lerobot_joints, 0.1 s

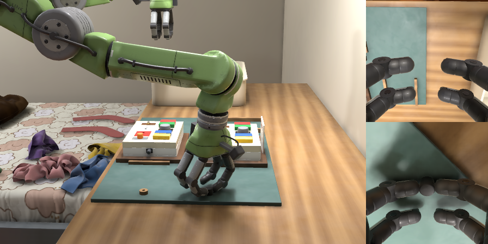R joints 5 38 12 32 152 108 -83, 602 -216 13, -12 12 -99, -74 -67 0, 14, tips 18 -15 131, 18 15 131, -18 15 131, -18 -15 131. L joints 26 -9 89 38 75 -165 -44, 474 385 259, 0 0 -100, 6 100 0, 26, tips 18 21 131, 18 -21 131, -18 -20 130, -18 21 131. Torso joints 770. Base. Camera 610 -1187 430, -5 96 -27, 100 4 -2
{"right_j1.pos": 5.2, "right_j2.pos": 37.5, "right_j3.pos": 12.1, "right_j4.pos": 32.2, "right_j5.pos": 151.9, "right_j6.pos": 108.1, "right_j7.pos": -82.6, "right_grip.pos": 11, "right_thumb_x.pos": 18.0, "right_thumb_y.pos": -14.5, "right_thumb_z.pos": 131.2, "right_index_x.pos": 18.4, "right_index_y.pos": 15.3, "right_index_z.pos": 130.8, "right_middle_x.pos": -18.4, "right_middle_y.pos": 15.0, "right_middle_z.pos": 130.6, "right_ring_x.pos": -18.4, "right_ring_y.pos": -14.9, "right_ring_z.pos": 131.0, "left_j1.pos": 25.7, "left_j2.pos": -8.5, "left_j3.pos": 89.0, "left_j4.pos": 38.1, "left_j5.pos": 75.3, "left_j6.pos": -164.8, "left_j7.pos": -43.8, "left_grip.pos": 21, "left_thumb_x.pos": 18.0, "left_thumb_y.pos": 21.3, "left_thumb_z.pos": 131.1, "left_index_x.pos": 18.4, "left_index_y.pos": -21.0, "left_index_z.pos": 130.9, "left_middle_x.pos": -18.4, "left_middle_y.pos": -19.9, "left_middle_z.pos": 130.2, "left_ring_x.pos": -18.4, "left_ring_y.pos": 20.6, "left_ring_z.pos": 130.7, "t1.pos": 770.2, "forward.pos": 0.0, "left.pos": 0.0, "turn_left.pos": 0.0}

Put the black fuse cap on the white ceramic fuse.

{"right_j1.pos": 5.2, "right_j2.pos": 37.5, "right_j3.pos": 12.1, "right_j4.pos": 32.2, "right_j5.pos": 151.9, "right_j6.pos": 108.0, "right_j7.pos": -82.6, "right_grip.pos": 7, "right_thumb_x.pos": 18.0, "right_thumb_y.pos": -13.6, "right_thumb_z.pos": 131.1, "right_index_x.pos": 18.4, "right_index_y.pos": 12.9, "right_index_z.pos": 130.4, "right_middle_x.pos": -18.4, "right_middle_y.pos": 9.9, "right_middle_z.pos": 130.6, "right_ring_x.pos": -18.4, "right_ring_y.pos": -9.4, "right_ring_z.pos": 131.0, "left_j1.pos": 25.7, "left_j2.pos": -8.6, "left_j3.pos": 89.0, "left_j4.pos": 38.2, "left_j5.pos": 75.3, "left_j6.pos": -164.8, "left_j7.pos": -43.8, "left_grip.pos": 21, "left_thumb_x.pos": 18.0, "left_thumb_y.pos": 21.3, "left_thumb_z.pos": 131.1, "left_index_x.pos": 18.4, "left_index_y.pos": -20.8, "left_index_z.pos": 131.3, "left_middle_x.pos": -18.4, "left_middle_y.pos": -19.8, "left_middle_z.pos": 130.2, "left_ring_x.pos": -18.4, "left_ring_y.pos": 20.8, "left_ring_z.pos": 130.8, "t1.pos": 770.2, "forward.pos": 0.1, "left.pos": 0.0, "turn_left.pos": 0.0}
